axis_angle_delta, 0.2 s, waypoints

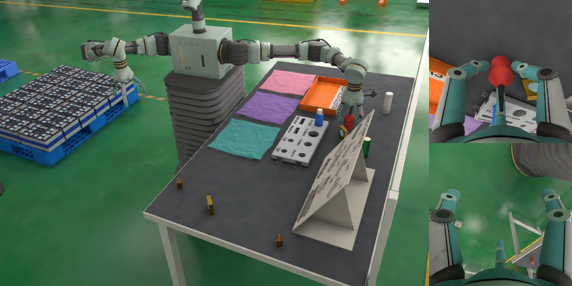R 407 -195 166, 0 0 -100, 0 100 0, 142, tips 0 -82 147, 71 41 147, -71 41 147. L 92 765 45, 0 0 -100, 51 86 0, 45, tips 0 31 146, 26 -15 147, -27 -15 147. Base. Camera 1607 954 990, -70 -41 -58, -45 89 -9

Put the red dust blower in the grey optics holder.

right position: 0.0 0.0 0.0; rotation: 0.71 -0.70 -0.12 0.1
left position: 0.0 0.0 0.0; gripper: 3.7; thumb: 0.0 -0.4 0.0; index: -0.4 0.3 0.0; middle: 0.4 0.2 0.0
base: 0.0 0.0 0.0
